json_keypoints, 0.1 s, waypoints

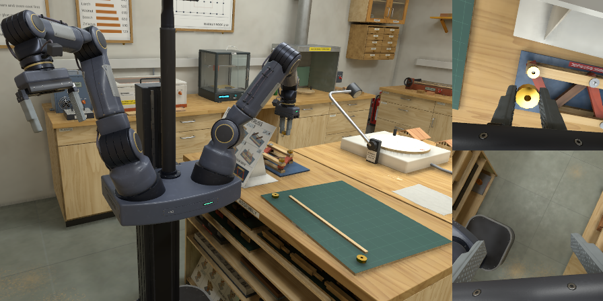R 255 -390 440, 35 20 -91, 50 -86 0, 110. L -59 584 219, 1 0 -100, -99 -12 -1, 28. Base. Camera 1160 -488 675, -80 50 -33, 51 86 4
{"right": {"points": [212.4, -414.1, 549.9, 221.9, -333.4, 440.2, 287.5, -445.7, 440.4]}, "left": {"points": [-59.6, 584.9, 339.2, -82.7, 581.6, 219.1, -34.9, 587.3, 219.4]}, "base": [0.0, 0.0, 0.000]}

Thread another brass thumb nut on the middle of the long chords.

{"right": {"points": [212.7, -413.9, 549.7, 223.1, -333.1, 440.2, 287.7, -445.9, 440.2]}, "left": {"points": [-130.4, 593.0, 317.1, -148.6, 590.0, 197.1, -111.9, 596.3, 197.2]}, "base": [-0.1, 0.0, 0.000]}
